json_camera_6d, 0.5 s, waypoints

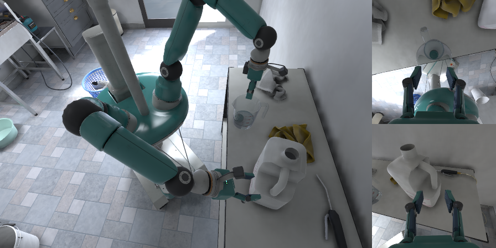R 194 185 551, 90 18 39, 9 81 -59, 50. L 276 -141 791, 9 59 80, -40 76 -51, 57. Camera 806, -9 -58 -81
{"right": {"position": [0.194, 0.185, 0.551], "rotation": [0.420, -0.562, -0.713, 0.085, 0.806, -0.585], "gripper": 0.050}, "left": {"position": [0.276, -0.141, 0.791], "rotation": [0.911, 0.276, -0.305, -0.401, 0.762, -0.509], "gripper": 0.057}}

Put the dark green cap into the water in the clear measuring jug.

{"done": true}
